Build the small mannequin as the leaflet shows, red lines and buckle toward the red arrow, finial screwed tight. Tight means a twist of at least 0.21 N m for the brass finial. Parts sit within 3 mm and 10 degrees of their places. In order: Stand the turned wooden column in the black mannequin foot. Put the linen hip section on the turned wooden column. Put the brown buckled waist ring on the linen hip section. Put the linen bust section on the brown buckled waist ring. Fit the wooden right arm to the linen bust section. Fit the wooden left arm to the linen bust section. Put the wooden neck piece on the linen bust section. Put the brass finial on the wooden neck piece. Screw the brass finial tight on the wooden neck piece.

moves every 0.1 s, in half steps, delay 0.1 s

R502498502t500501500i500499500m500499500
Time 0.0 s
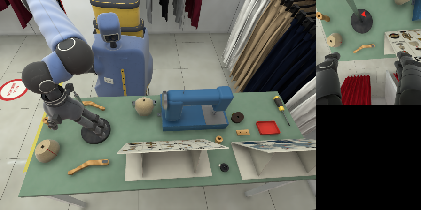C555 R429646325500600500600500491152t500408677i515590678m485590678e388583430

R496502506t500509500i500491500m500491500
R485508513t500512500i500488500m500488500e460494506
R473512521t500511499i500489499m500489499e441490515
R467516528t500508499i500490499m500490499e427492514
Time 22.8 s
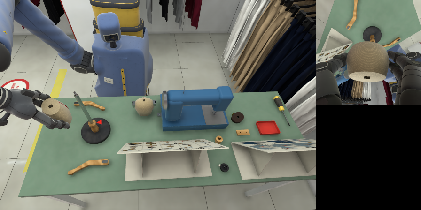C555 R406641338530590531429499571104t500433677i515561678m485560678e349581439

R535450514500478498500e508502496
R539446514500476498500e520500491
R539444526500472498500e508502494
R538440546500468498500e488504499
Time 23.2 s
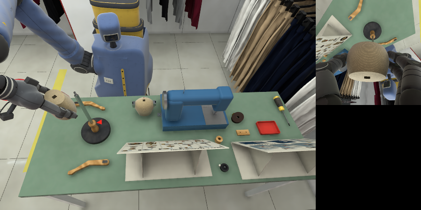C555 R413630341524590536417499556104t500433677i515561678m485560678e353580439

R529452563500470498500e468504506
R516476571500476498500e449504513
R503500566502482498500e443508513
R501514552502488498500e448510507
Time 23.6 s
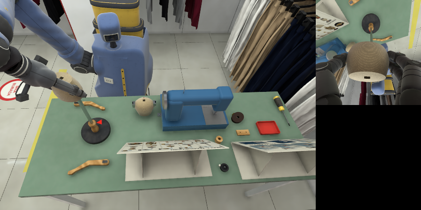C555 R418623355516591539407500538104t500433677i515561678m485560678e348580443

R502522532502492498500e460510498
R503522514502496498500e474510491
R502514504e483508489
R502506502
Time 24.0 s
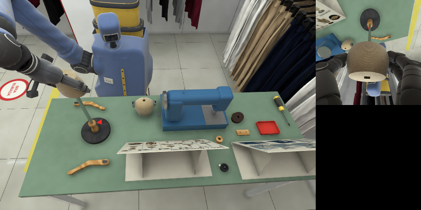C555 R418628361514590540405500532104t500433677i515561678m485560678e341581445

hold
hold
hold
R502498502
R502502504e496502496
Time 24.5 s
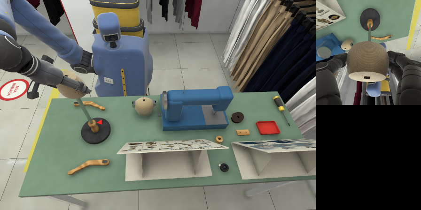C555 R418628361515590541405501533104t500433677i515561678m485560678e340581444

R502506504e494504496
R500506504498500502500e492504494
R500506504e492504494
R502508504e492504492
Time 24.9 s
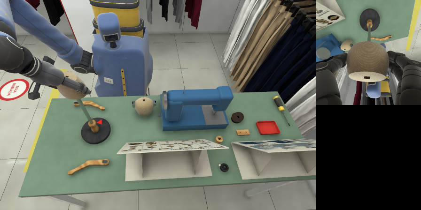C555 R417630361514591540405500533104t500433677i515561678m485560678e339582444

R504508504e489506491
R502508502e491506490
R502508502e494504492
R502508502
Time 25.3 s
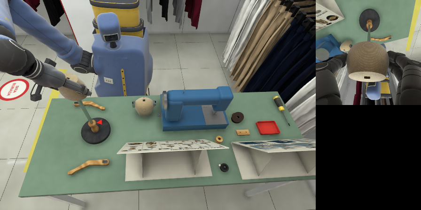C555 R417632361514591540405500532104t500433677i515561678m485560678e337582443

R502506502
R502508502
R502508502
R502508502
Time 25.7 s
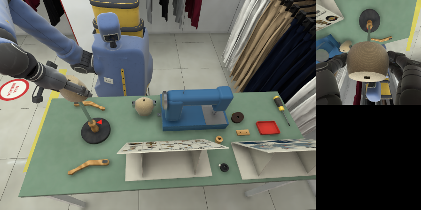C555 R417635361514591540405500533104t500433677i515561678m485560678e337582443

R502508502
R502508504
R504506504
hold
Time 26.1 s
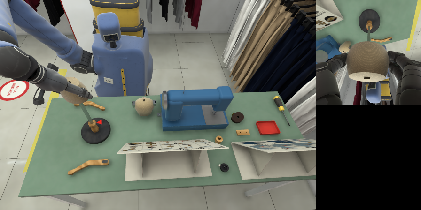C555 R417637361514591540405500533104t500433677i515561678m485560678e337582443

R502496504
hold
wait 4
R504516504
R504538506
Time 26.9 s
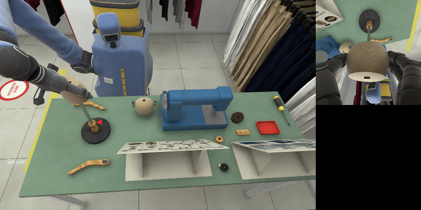C555 R417637361514591540405500533104t500433677i515561678m485560678e338582444

R502558506
R502570506
R504564508500498500500
R504554508i500476499m500479499e527488515
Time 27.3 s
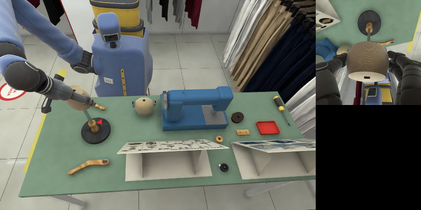C555 R417651361514590540405500532104t500433677i515561678m485559678e340581445

R502548508e529488517
R502552508e524492509
R502568508e518496499
R502580508e513502489
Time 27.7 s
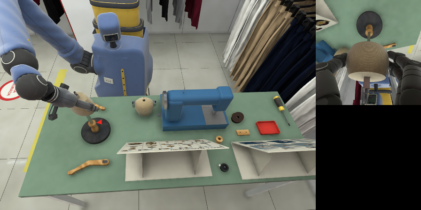C555 R417662361514590540405501532104t500433677i515561678m485559678e345579447

R500582508e507504482
R501576510e503506480
R501566510e497508476
R501560510e488514471
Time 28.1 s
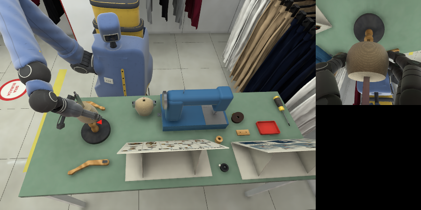C555 R417679361514590540405501532104t500432677i515560678m485559678e346580444

R501554510e484514469
R501546510e486514471
R501538510e487512475
R501530510e489512479
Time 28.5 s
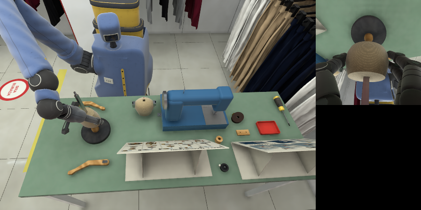C555 R417689361514591540405500532104t500432676i515560678m485559678e343582438

R501520510e491510482
R501516510e491510484
hold
hold
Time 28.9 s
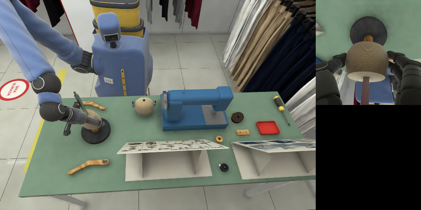C555 R417693361514591540405500532104t500432676i515559678m485558678e341584435

hold
R503506510t500523501i500484500m500487500
Rt500507500i500495500m500496500e491508486
Rt500499500i500501500m500501500
Rt500498500i500502500m500502500
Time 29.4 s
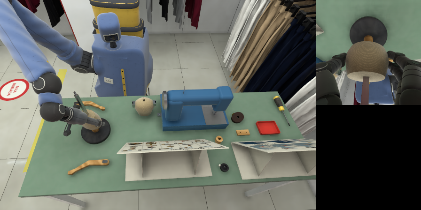C555 R417693361514591540405500532106t500430676i515560678m485559678e341585434

R502502508t500498500i500504500m500504500
Rt500497500i500505500m500506500
Rt500492500i500512500m500512500
R502496498t500495500i500510500
